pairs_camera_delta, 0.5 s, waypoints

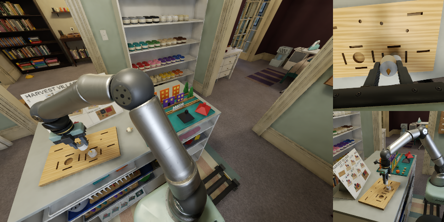R -417 163 542, 0 72 69, 91 -29 30, 34. Base. Head -29 44. Camera 600, 0 -72 -69

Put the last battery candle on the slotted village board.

position x=-83 y=+51 z=-13 rotation rx=+0.0 ry=-0.2 rz=+0.1 grip=-10
